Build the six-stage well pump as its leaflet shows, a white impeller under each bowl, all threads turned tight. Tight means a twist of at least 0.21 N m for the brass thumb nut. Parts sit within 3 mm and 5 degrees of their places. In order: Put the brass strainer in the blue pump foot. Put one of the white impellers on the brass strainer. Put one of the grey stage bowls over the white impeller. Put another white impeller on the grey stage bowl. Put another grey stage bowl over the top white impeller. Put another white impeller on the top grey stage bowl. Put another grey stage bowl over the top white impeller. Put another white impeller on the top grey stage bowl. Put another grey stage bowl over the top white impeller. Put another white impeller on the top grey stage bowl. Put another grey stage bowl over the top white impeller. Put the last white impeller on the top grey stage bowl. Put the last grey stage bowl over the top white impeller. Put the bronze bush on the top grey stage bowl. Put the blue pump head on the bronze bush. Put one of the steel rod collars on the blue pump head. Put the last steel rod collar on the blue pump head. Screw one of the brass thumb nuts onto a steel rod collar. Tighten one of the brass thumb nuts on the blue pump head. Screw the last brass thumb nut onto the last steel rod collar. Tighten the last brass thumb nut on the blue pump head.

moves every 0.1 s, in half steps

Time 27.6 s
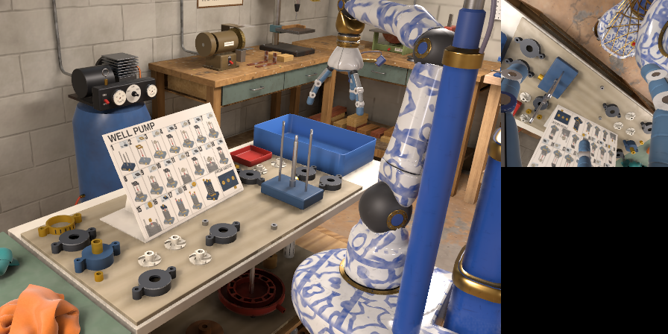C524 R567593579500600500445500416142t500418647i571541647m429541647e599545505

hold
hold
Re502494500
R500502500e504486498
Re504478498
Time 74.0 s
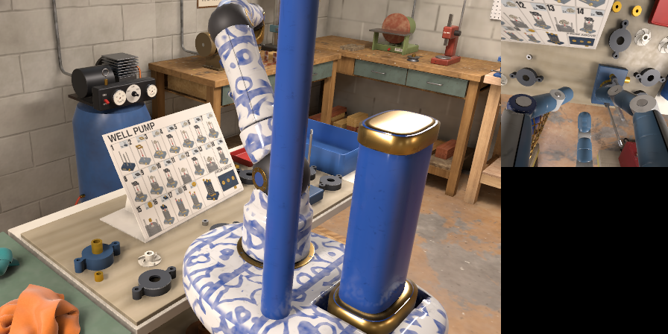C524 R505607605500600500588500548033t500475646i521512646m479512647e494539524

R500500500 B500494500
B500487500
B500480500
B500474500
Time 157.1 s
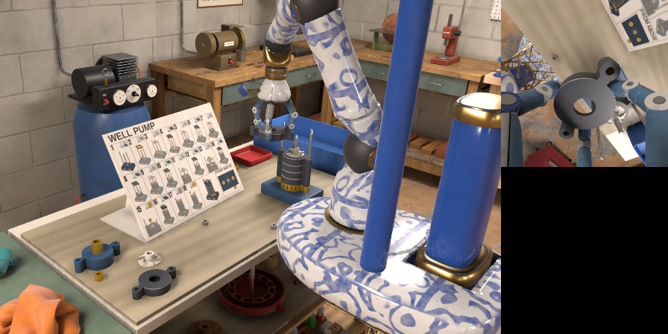C524 R522617584499600499524501597068t500458646i536521646m464521646e535524511

R569432588500554498500
R572454594502548498500
R574476595502542498500
R567496584500534498500e477532582
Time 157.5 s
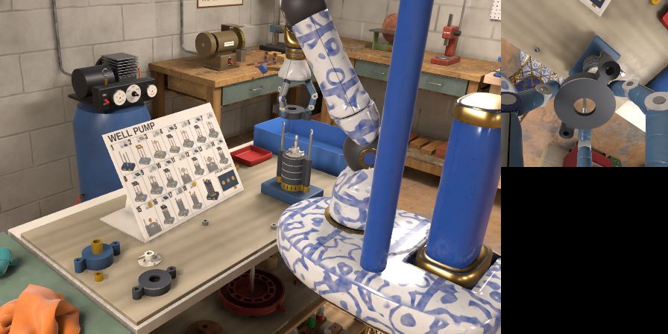C524 R538607605500600500558501581068t500458646i536521646m464521646e532527524

R556510569500526498500e482532573
R534522545502516498500e488524549
R516528521e492514523
R504520504e493506507
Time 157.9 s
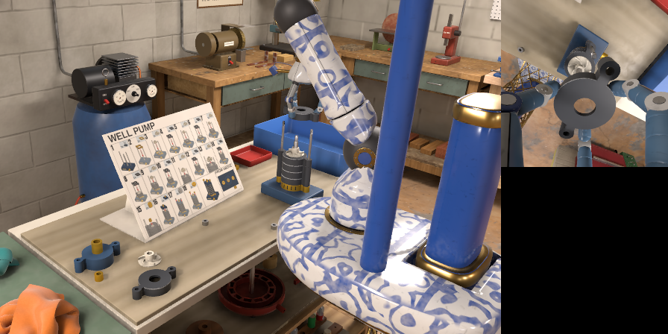C524 R545612614500600500566500575068t500458646i536521646m464521646e529532535

R502508500
R500500500
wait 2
R498502498i482489495m519487494
R496504496
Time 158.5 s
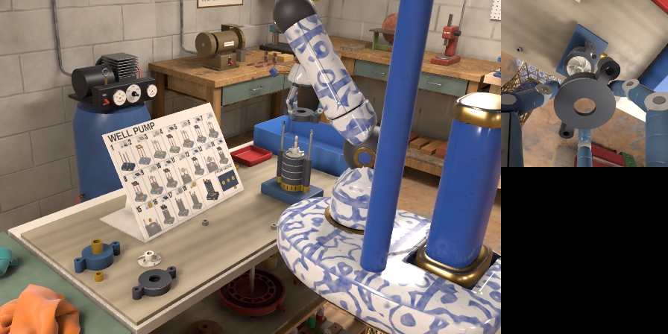C524 R544612613500600500566500575068t500458646i536521646m464521646e528533535

R496506496
R496506496500502500500
R497506494
R495506494
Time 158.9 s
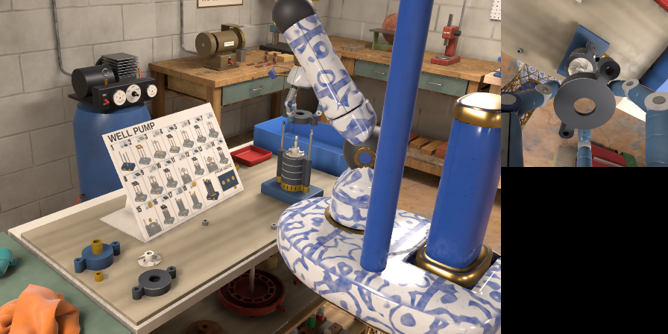C524 R544614612500600500566500575068t500458646i536520646m464521646e528533535

R495506494
R495508494
R497508494
R496508496
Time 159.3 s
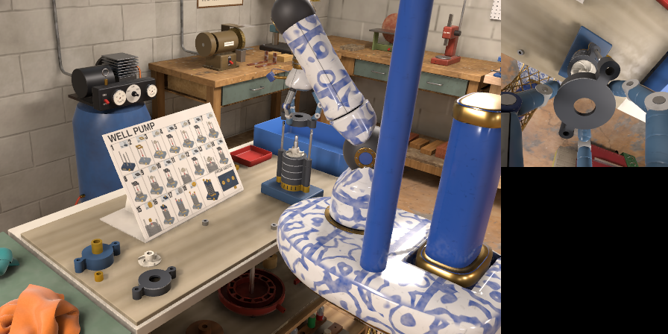C524 R543615611500600500566500575068t500458646i536520646m464521646e527533534

R496508498
R498508498
R500508498
R500510500
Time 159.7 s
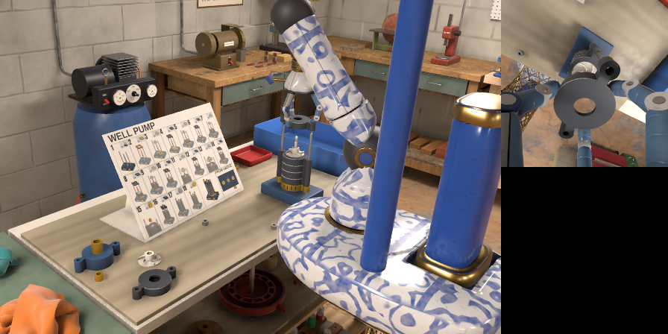C524 R542617611500600500566500575068t500458646i536520646m464521646e527533534

R500508500
hold
hold
hold
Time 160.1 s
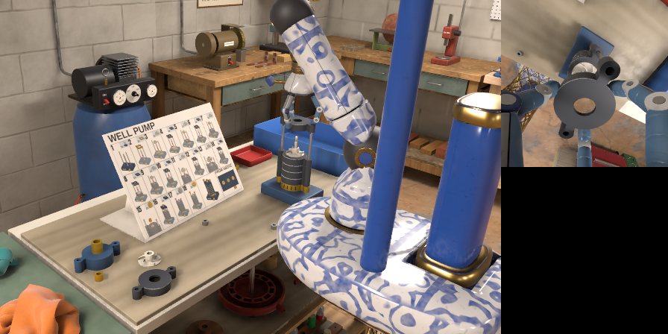C524 R542618611500600500566500575068t500458646i536520646m464521646e526533534

R500516500
R500534500
R500556500
R500570500
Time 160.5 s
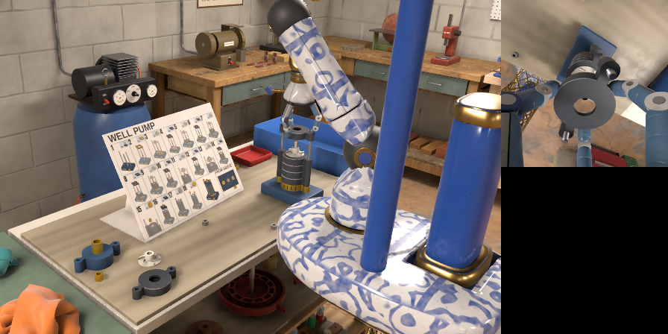C524 R542625611500600500566500575068t500458646i536521646m463521646e525535536

R500572500e482526525
R500566500e482526523
R500546500e489518517
R500528498t500511498i486492497m514491497
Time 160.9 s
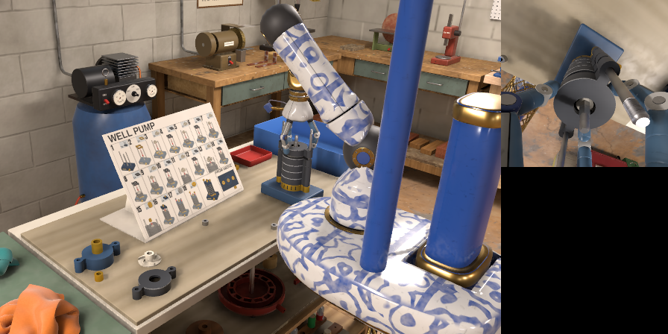C524 R542638611501600500566500575068t500458646i536520646m463521646e522540541

R500514500t500504499i495497499m505497499
R500506500t500499500i501500500m499500500
Rt500499500i501501500m499501500
Rt500498500i502501500m499501500
Rt500498500i502501500m498501500
Rt500494500i505503500m495503500
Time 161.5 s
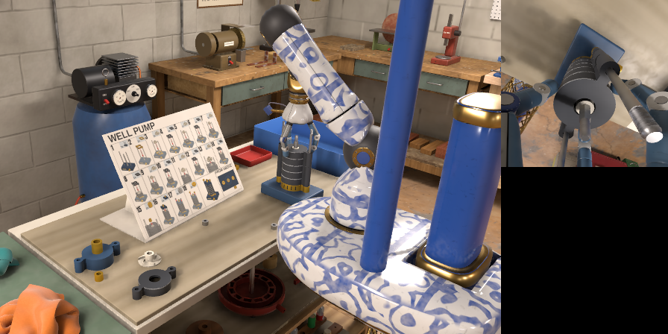C524 R542640611500600500566500575074t500455646i539522646m461522646e521540541

Rt500494500i505503500m495503500
hold
hold
R500482500
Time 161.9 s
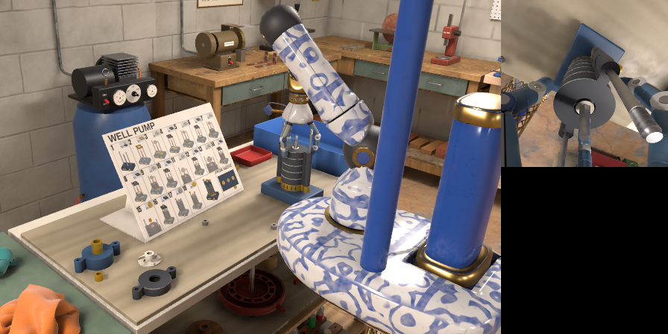C524 R542640611500600500566500575084t500450646i543524646m457525646e521540541

R500460500t500503500i497499500m503499500
R500430500t500509500i492496500m508496500
R500406500t500512500i489494500m510494500
R500398498t500512500i490494500m510494500e521472470
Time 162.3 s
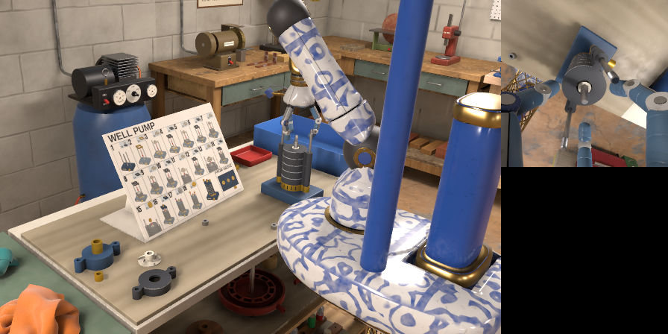C524 R542627611500600501566499575071t500457647i537522646m462522646e525535536

R498402496t500512500i490494500m510494500e518476471
R487428487498502500500t500512500i490494500m510494500e512482471
R474462474t500511500i490494500m510494500e505486466
R454500454t500503499i497498499m503498499e492492453
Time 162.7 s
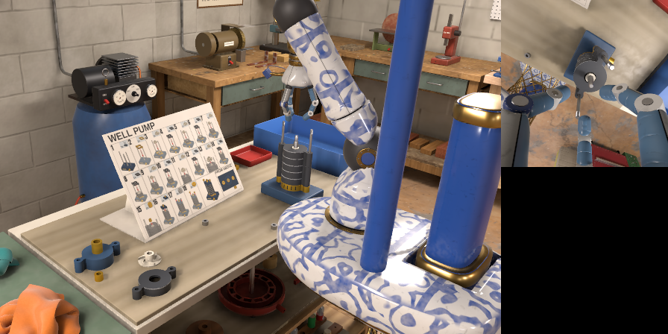C524 R540612608500600500567500574043t500472647i526515646m474515646e528531529

R437526437t500511496i487492495m514492495e485496443
R424542425t500502500i498499500m503498500e479500434
R418546419t500506499i492496498m508495498e480504432
R417548415t500513495i484491492m516491492e480508430
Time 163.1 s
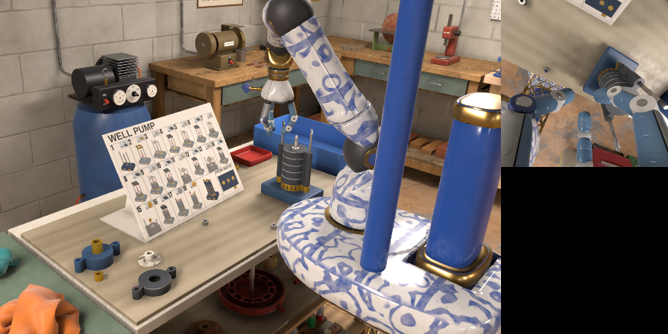C524 R523621591501600500567499574026t500478645i518511644m482510645e524531516

R417548415500502502500t500501500i499499500m501499500e482510432
R417548415t500495502i506503503m494504503e481514434
R417548417
R415548417
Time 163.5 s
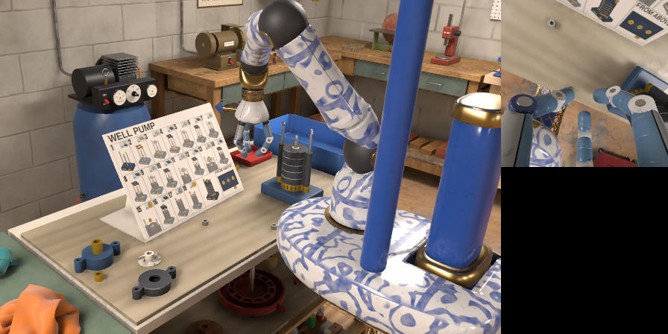C524 R508630575500600501568499574028t500477646i518510645m481511645e520534502

R415548415t500498501
R417548415i501501501
R417548415e478534446
R417548417500502502500
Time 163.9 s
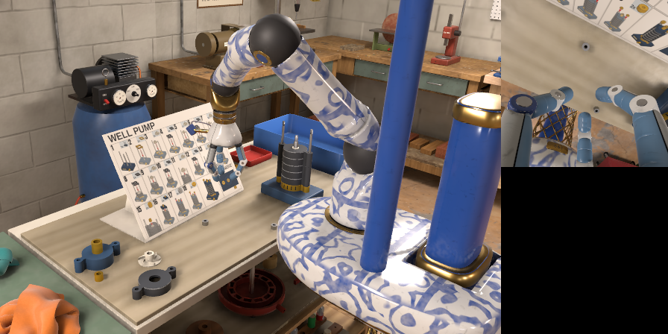C524 R488641555501600500568499573033t500475647i521512647m479512646e516540490

R415548417
R417548417
R417548417e480546456
R415548415e480550456
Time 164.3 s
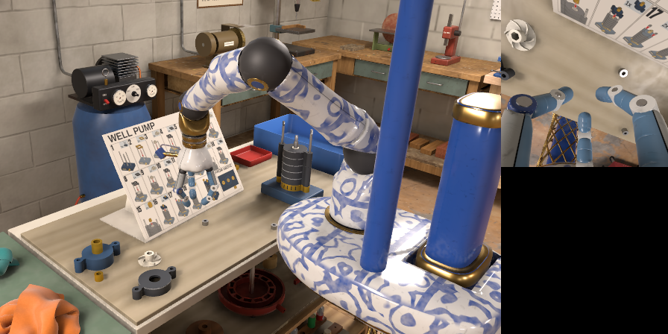C524 R473650540501600501568499573033t500475647i521512647m479512646e512549479

R415548417498502502500e479552462
R415548417
R418546421
R428544428500500502500
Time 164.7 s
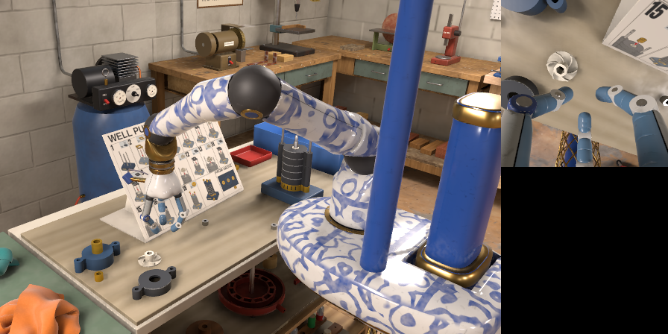C524 R454662520501600500569499572033t500475647i521512647m479512646e507560472

R441542443
R463540467e485538491
R483536487e488528495
R496522498
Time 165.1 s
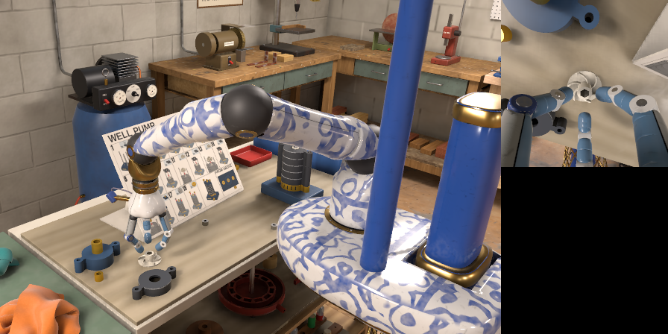C524 R448670513501600500569499572033t500475647i521512647m479512646e504568469

hold
R500500502
hold
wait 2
R500510502
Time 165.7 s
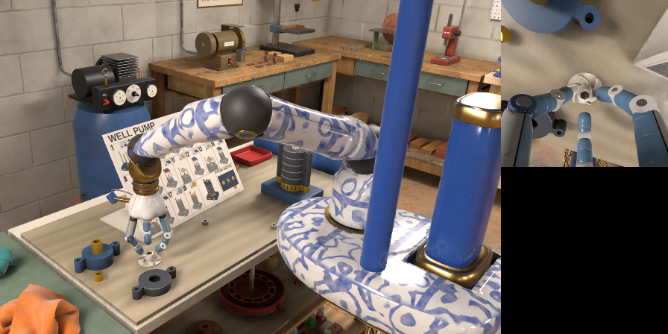C524 R447670514500600500569500572033t500475647i521512647m479512646e504569470

R500520502
R500522502
R500516500t500503500i498498500m501499500
R500512500t500505500i496497500m503498500
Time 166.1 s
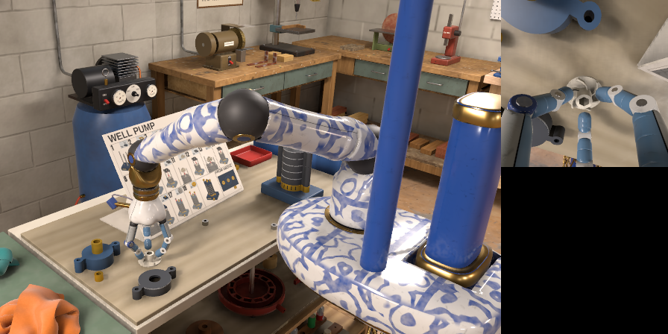C524 R447674514500600500569500572033t500475647i521512647m479512646e503571470

R500508500t500505500i496497500
R500506502t500505500i495497500m503498500
Rt500504500i496498500m503498500
Rt500503500m503498500
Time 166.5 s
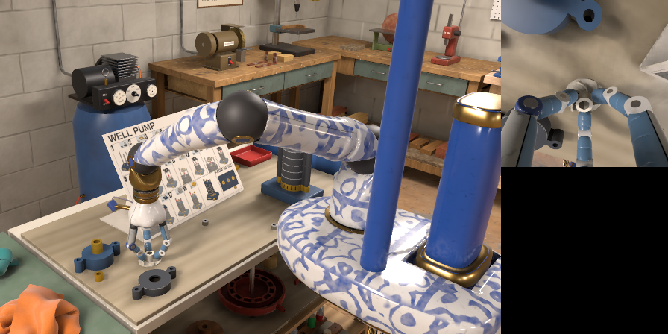C524 R447675514500600500569500572022t500482647i516509647m482510646e502571470

Rt500501500i499500500m499500500
R502496500t500503498i495497497m504498498
R502480500
R502460500t500504498i495497498m505497498
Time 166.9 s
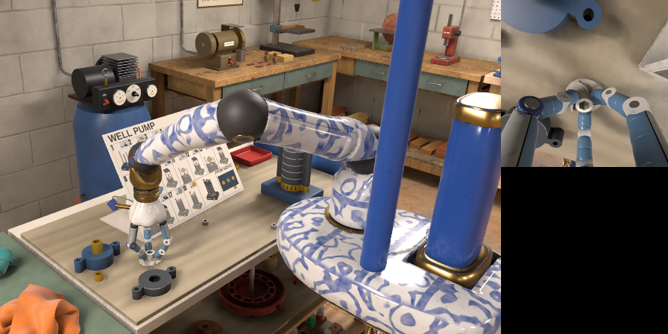C524 R448675514500600500569500572021t500483646i515508646m482510646e503570470

R511442511i496498499
R528432526e522456502
R552434550t500503499e523450508
R573444568e522444520
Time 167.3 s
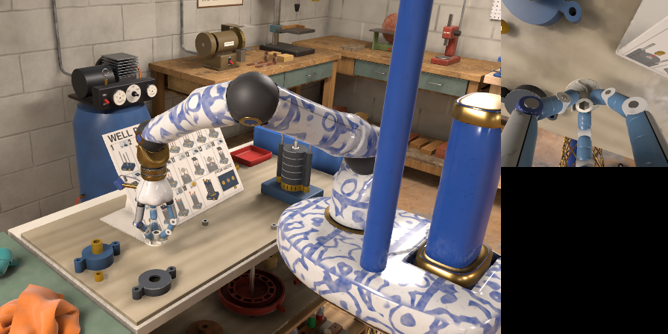C524 R451663518499600500569500572020t500483646i514508647m483510646e507561471

R584448581e522442530
R587450584500498498500e521446534
R587450584e521448538
R589450586e521450542
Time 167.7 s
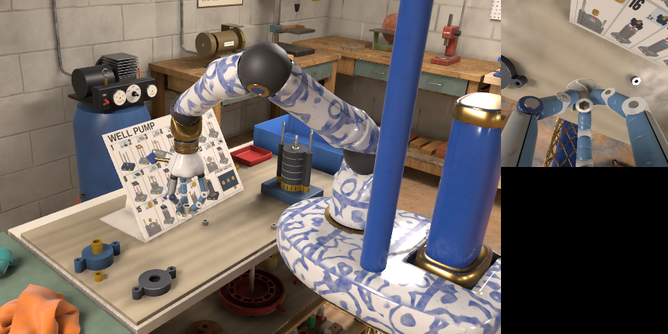C524 R468652534499600500569501573020t500483646i514508647m483510646e512549478

R589450588e520454546
R589448586500498498500e520458548
R589448584e520462548
R589450586
